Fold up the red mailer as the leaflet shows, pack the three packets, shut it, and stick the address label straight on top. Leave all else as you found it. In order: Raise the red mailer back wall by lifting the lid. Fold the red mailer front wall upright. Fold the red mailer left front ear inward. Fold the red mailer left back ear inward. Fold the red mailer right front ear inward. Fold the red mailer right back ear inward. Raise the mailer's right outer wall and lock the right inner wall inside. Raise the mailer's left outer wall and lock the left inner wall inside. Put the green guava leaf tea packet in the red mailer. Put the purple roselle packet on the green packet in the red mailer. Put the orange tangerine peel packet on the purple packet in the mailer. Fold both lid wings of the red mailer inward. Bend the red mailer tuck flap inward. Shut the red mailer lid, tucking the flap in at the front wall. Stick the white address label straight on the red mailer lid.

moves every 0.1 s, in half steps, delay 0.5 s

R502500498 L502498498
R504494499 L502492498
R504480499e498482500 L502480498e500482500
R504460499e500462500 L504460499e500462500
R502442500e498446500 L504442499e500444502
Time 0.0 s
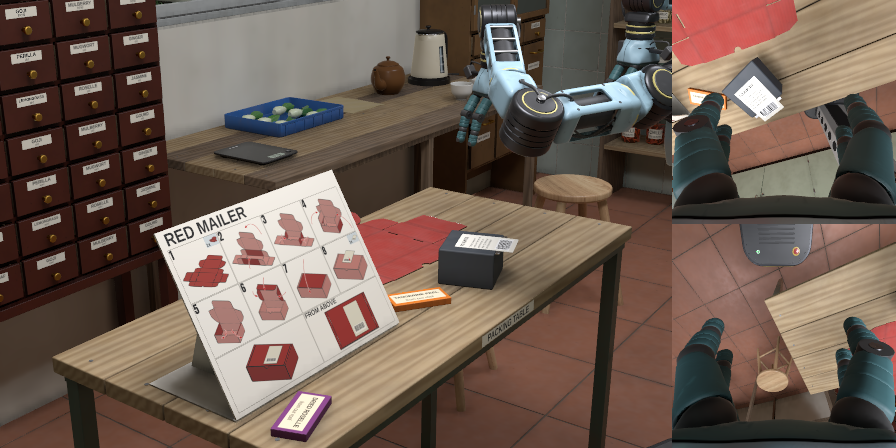C519 R656609751500600500413500450112t519434631i519566631m481566631r481434631e716565797 L575616716500600500587500549112t519566631i519434631m481434631r481566631e580595648

R502434498e498438498 L504434499e500438502
R502434498e498440498 L502432500e497438503
R502444498e500444500 L502442500e500444502
R502460500e500456502 L502460500e500454498
hold
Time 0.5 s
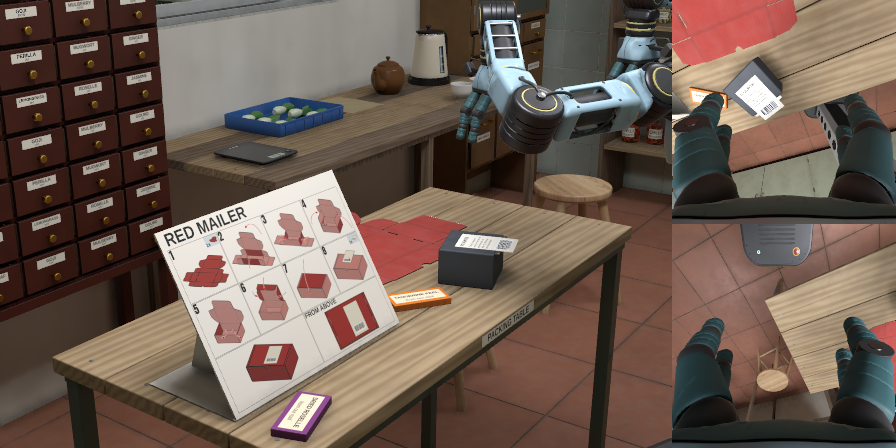C519 R656606751500600500413500450112t519434631i519566631m481566631r481434631e716563797 L575614716500600500587500549112t519566631i519434631m481434631r481566631e580592648

R504492499 L504492499
R504498499
hold
hold
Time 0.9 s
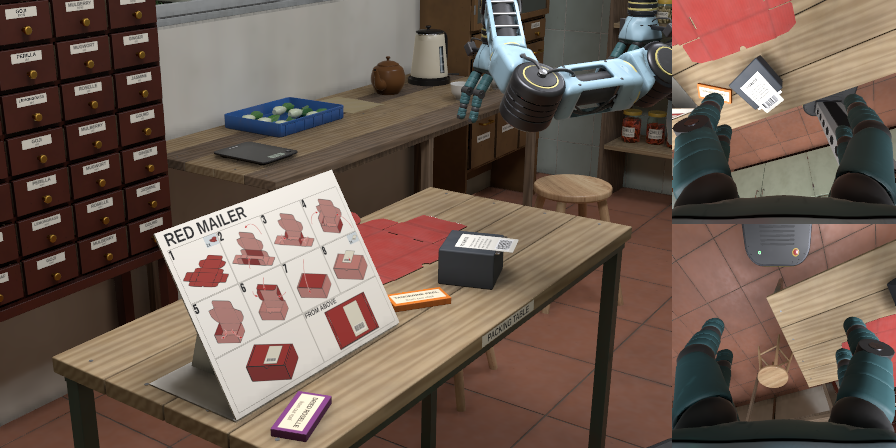C519 R656596750500600500413500450112t519434631i519566631m481566631r481434631e716553796 L575603716500600500587500549112t519566631i519434631m481434631r481566631e580583648

B500502500
B500509502
B500520504
B500531506
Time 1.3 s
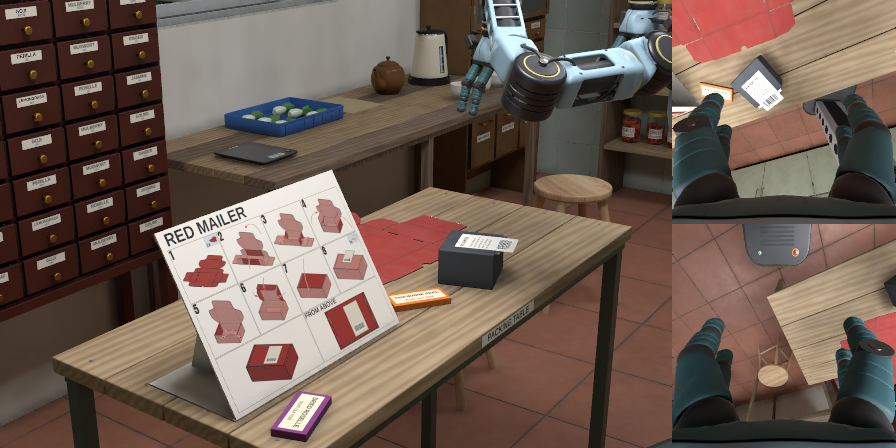C519 R656593751500600500413500450112t519434631i519566631m481566631r481434631e716550797 L575601716500600500587500549112t519566631i519434631m481434631r481566631e580579648

B500540508
B501547510
B501554511
B500558511
B500560511
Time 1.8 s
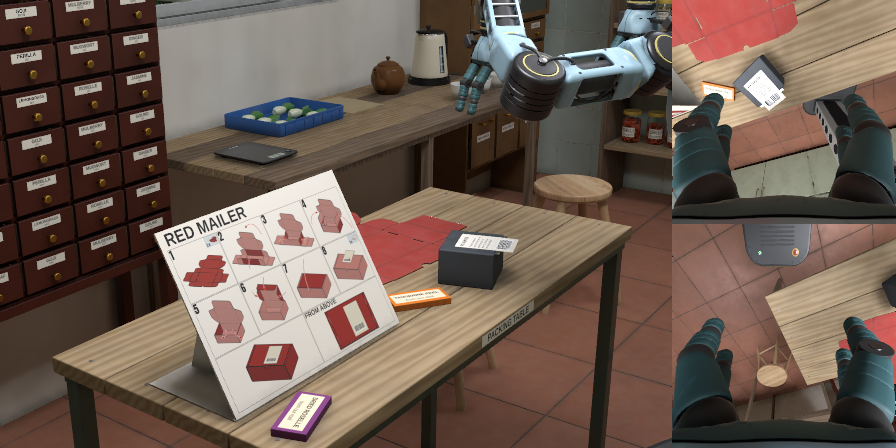C519 R654593749500600500413500450112t519434631i519566631m481566631r481434631e712550795 L573600715500600500587500550112t519566631i519434631m481434631r481566631e577579645

B500559512
B500557512
B500553511
B500548509
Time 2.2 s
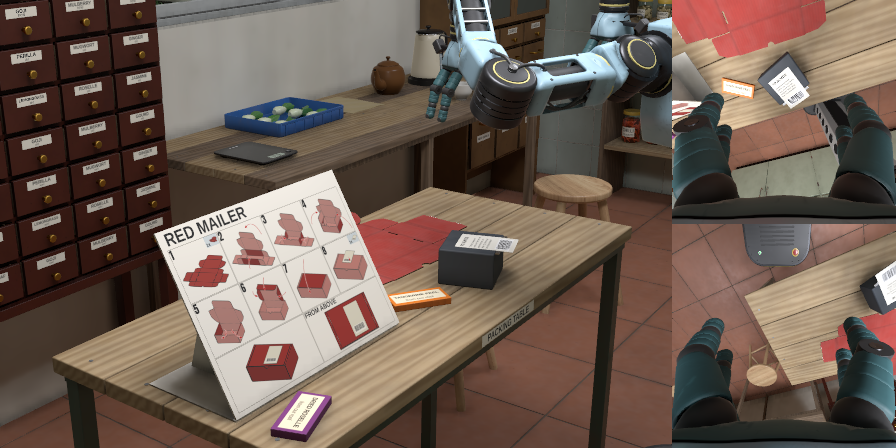C519 R635593738500600500415500448112t519434631i519566631m481566631r481434631e693550786 L555601702500600500585500552112t519566631i519434631m481434631r481566631e562579633

B500540508
B500531506
B501521504
hold
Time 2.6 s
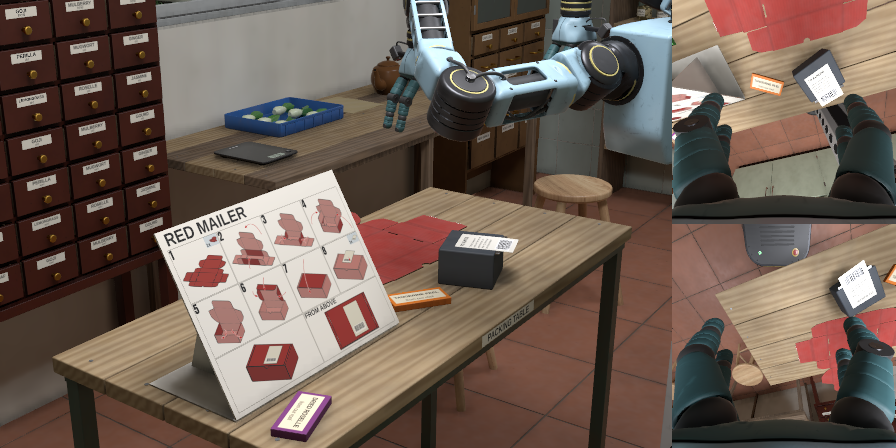C519 R612593724500600500417500445112t519434631i519566631m481566631r481434631e669550774 L534601684500600500584500555112t519566631i519434631m481434631r481566631e544579617

B505503505
B514503514
B527507526
B538511537
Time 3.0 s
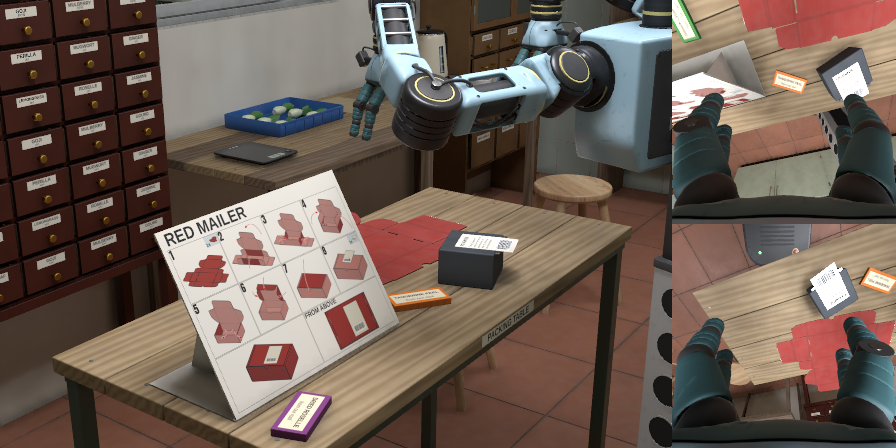C519 R597593713500600500418500443112t519434631i519566631m481566631r481434631e653550765 L519601672500600500582500557112t519566631i519434631m481434631r481566631e531579605

B547515545
B552517551
B555517554
B554516553
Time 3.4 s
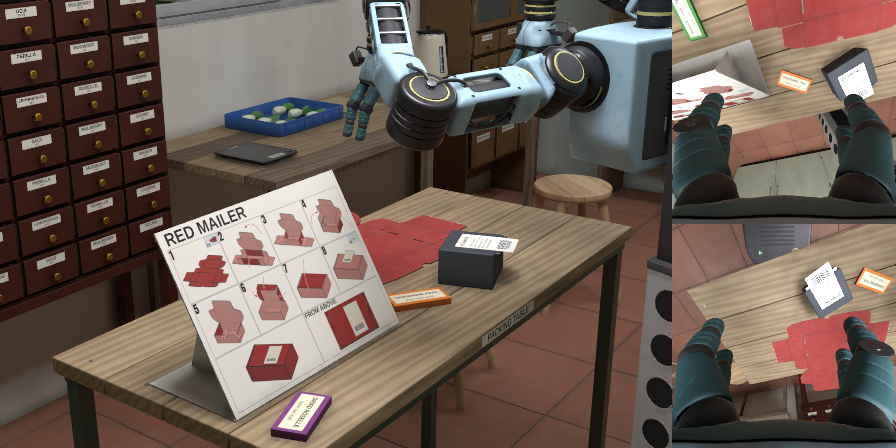C519 R594593713500600500419500442112t519434631i519566631m481566631r481434631e648550765 L517600670500600500581500558112t519566631i519434631m481434631r481566631e528579603

B551515549
B544514543
B535511535
B524507524
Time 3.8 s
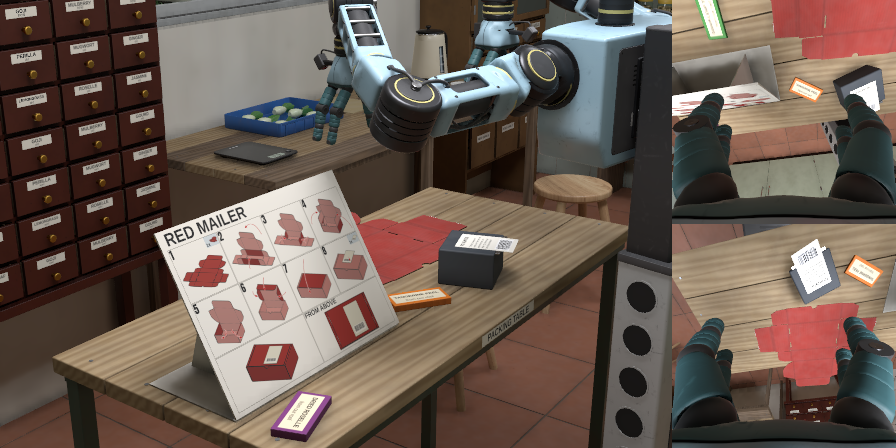C519 R568593718500600500428500431112t519434631i519566631m481566631r481434631e611550778 L498601665500600500572500569112t519566631i519434631m481434631r481566631e519579599

B512503512
hold
hold
hold
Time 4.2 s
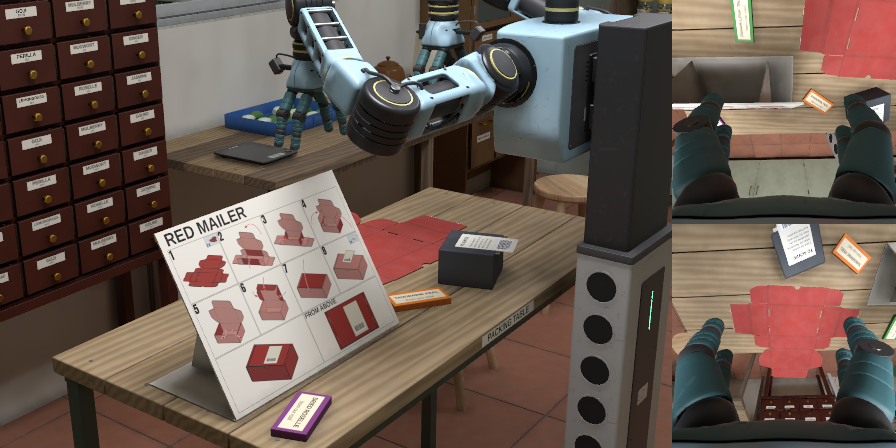C519 R547593720500600500437500423112t519434631i519566631m481566631r481434631e586550784 L484601659500600500563500577112t519566631i519434631m481434631r481566631e513579596

hold
hold
hold
hold
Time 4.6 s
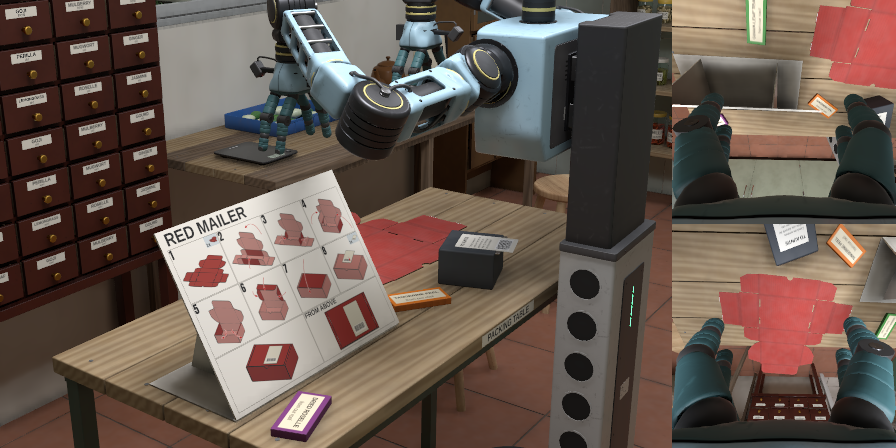C519 R539593719500600500440500420112t519434631i519566631m481566631r481434631e576550786 L479601655500600500560500580112t519566631i519434631m481434631r481566631e511580595

hold
R499514520494526507500t500509500i500491500m500491500r500509500 L509498506t500490500i500510500m500510500r500490500
R489530539489552512500t500512500i500488500m500488500r500512500 L512500511t500488500i500512500m500512500r500488500
R484544554484574517500t500511500i500489500m500489500r500511500 L515500516t500489500i500511500m500511500r500489500
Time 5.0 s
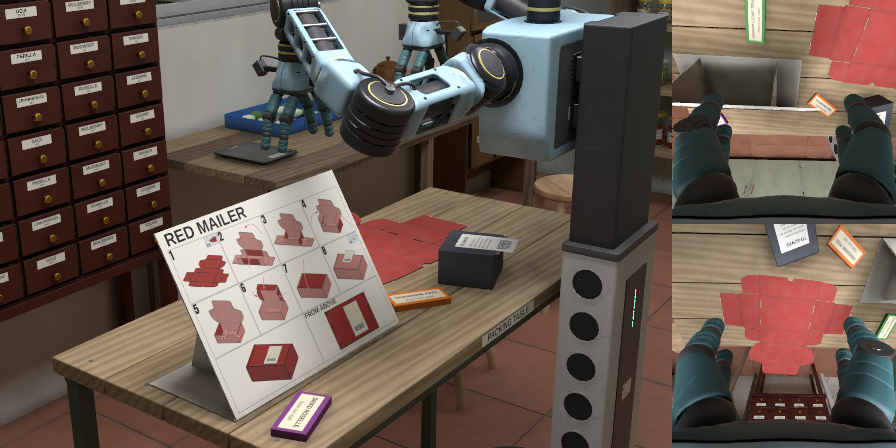C519 R539593719500600500440500420112t519434631i519566631m481566631r481434631e576550786 L479601656500600500560500580112t519566631i519434631m481434631r481566631e511579595

R484548560481582520500t500511499i500490499m500490499r500510499 L518498519t500489500i500511500m500511500r500489500
R486548562481584520500t500511500i500489500m500489500r500511500 L519496517t500489500i500511500m500511500r500489500
R486548560479584520500t500511500i500489500m500489500r500511500e564522554 L519498517t500489500i500511500m500511500r500489500
R484550562478584517500t500512500i500489500m500489500r500511500 L519498515t500489500i500511500m500511500r500489500
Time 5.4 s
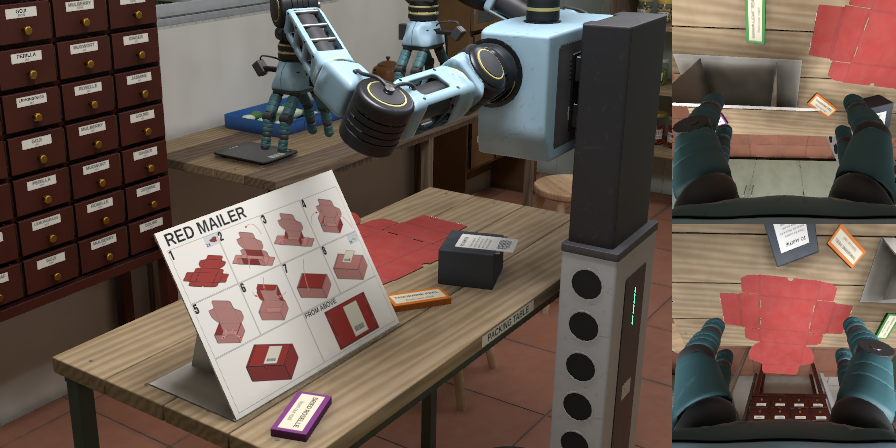C519 R539594720500600500439499421111t519436631i519564631m481564631r481436631e576550786 L479601656500600500560500580111t519563631i519436631m481436631r481564631e511579595

R481554565476584517500t500512500i500489500m500489500r500511500 L517500516t500489500i500511500m500511500r500489500
R480558571472584516500t500512500i500489500m500489500r500511500 L517498516t500490500i500511500m500511500r500489500
R479560575470582516500t500512500i500489500m500489500r500511500 L519498517t500495500i500509500m500509500r500491500
R478562577466580515500t500512500i500488500m500488500r500512500 L519498517t500496500i500505500m500505500r500495500
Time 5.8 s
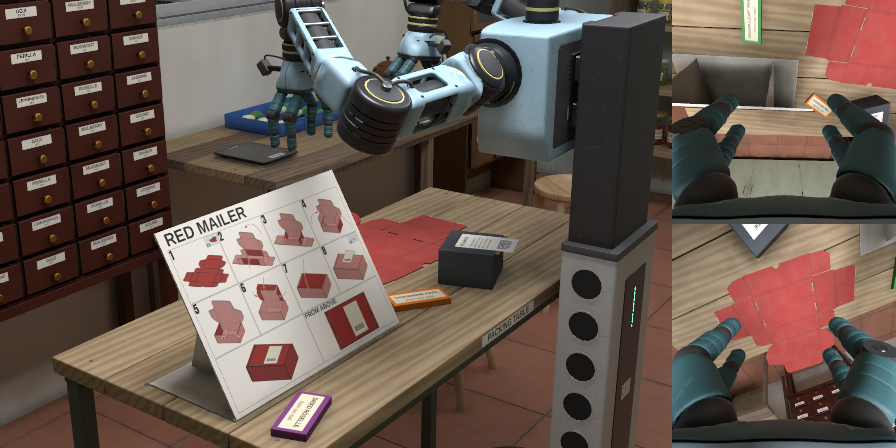C519 R536602730486599492410484460078t519454631i519548631m481548631r481452631e587556798 L482601659500600500560500580077t519546631i519452631m481452631r481548632e510578596

R478562577464578514500t500511500i500488500m500488500r500512500 L519498517t500497499i500503499m500503499r500497499
R478564577460578513500t500506500i500488500m500488500r500512500 L519498517t500493498i500509498m500509498r500491498
R478566579458578513500t500504500i500494500m500494500r500506500e577550524 L519498517t500500499i500501500m500501500r500499500
R477568581456576512500i500498499m500498499r500502499 L519498517t500502500
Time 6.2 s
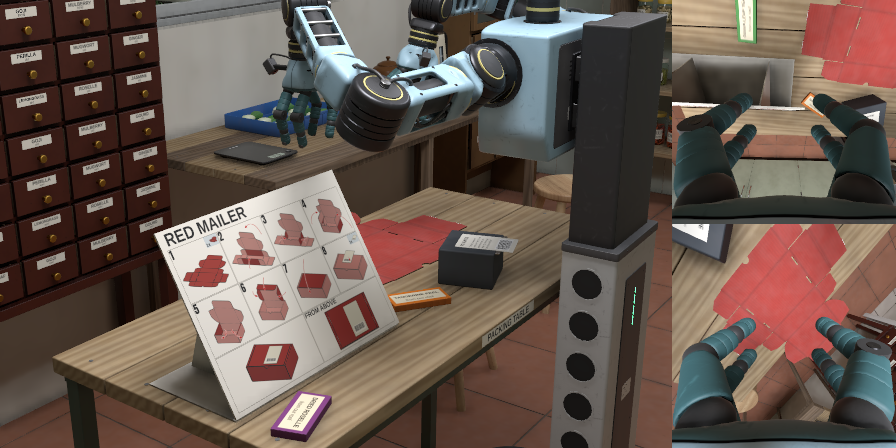C519 R532610739474596489403474501054t519467631i519537631m481537631r481463631e595560804 L484601661500600500560500580055t519534631i519463632m481463632r481537632e509577596

R477568583454574512500t500505499i500494498m500494498r500506498 L517500516t500503501
R474568584450572511500t500501500i500497500m500497500r500503500 L517500516
R475568582449572509500t500499500 L517500516
R475568582445570508500 L519498517
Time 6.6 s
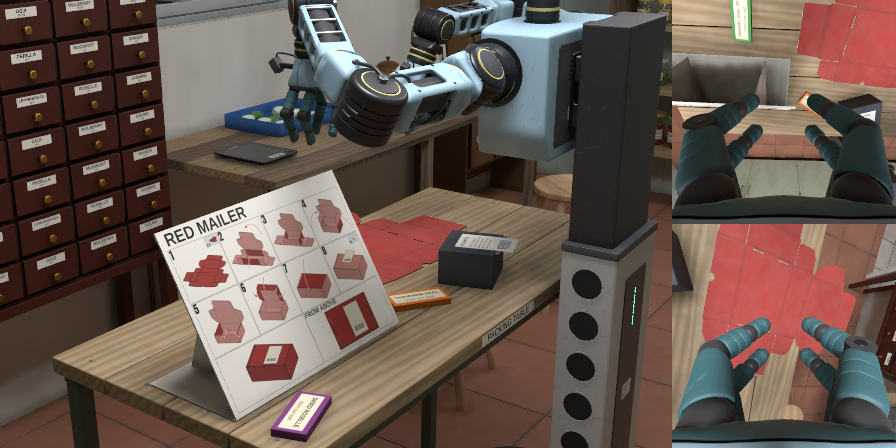C519 R528620751461591485417472548027t519480631i519523632m481523632r481477632e607569810 L486601663500600500560500580043t519529631i519470631m481470631r481530631e509576597

R475568582443568507500 L519498515
R475566582440566509500 L517498514
R475566581439564508500 L517500516
R476566579437562508500 L517500516
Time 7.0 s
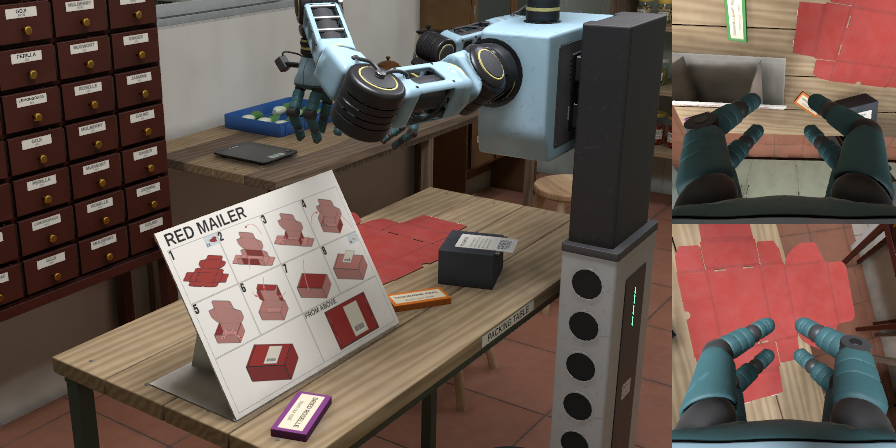C519 R523630764448583481446485583018t519484631i519518630m481518630r481482630e618577812 L489601666500600500560500580045t519531631i519470631m481470631r481530631e508574598

R474566578435560508500 L517500516
R474566578433558507500 L517498514
R473564580431556507500 L517498514
R473564580431554507500 L517498516
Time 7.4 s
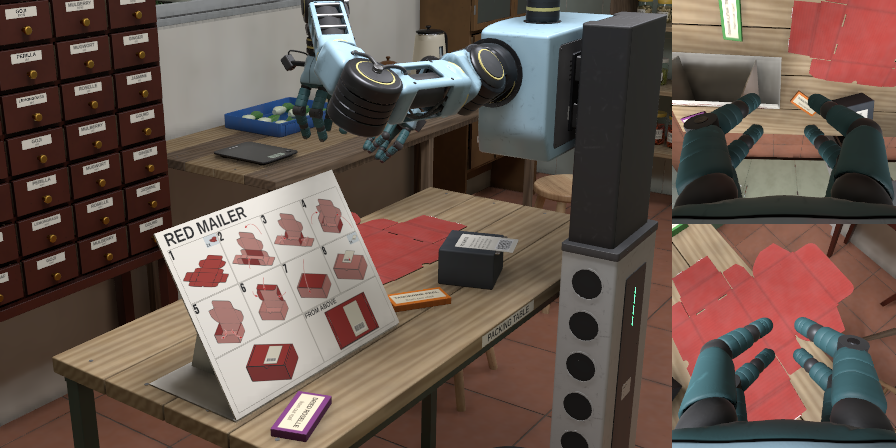C519 R519641777437575478481513597020t519482631i519518631m481518631r481482631e625585812 L491601669500600500560500580045t519531631i519469631m481469631r481530631e507572599

R471564580429552506500 L517500514
R474564578427550506500 L514500511
R474564576423548505500
R475562574423546507500
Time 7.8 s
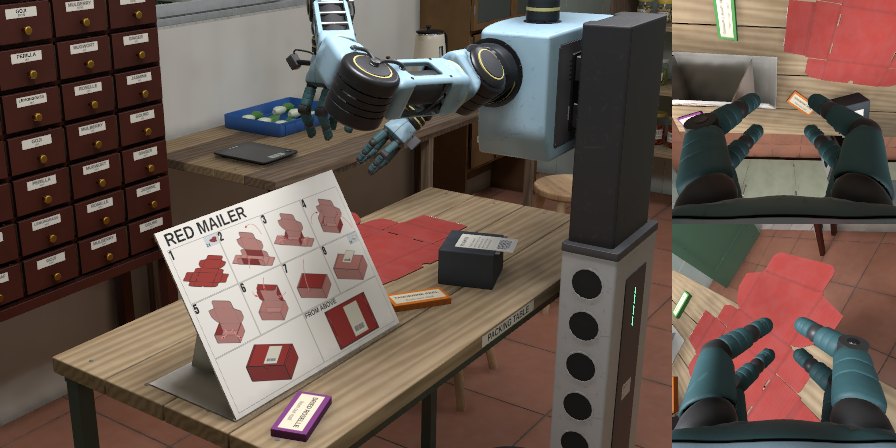C519 R514653791426562476515551585020t519482631i519518631m481518631r481482631e627593810 L494601672500600500560500580045t519531631i519469631m481469631r481530631e505570600

R476558570424542507500e450590439
R482542549445530506500
R492524525468518505500
hold
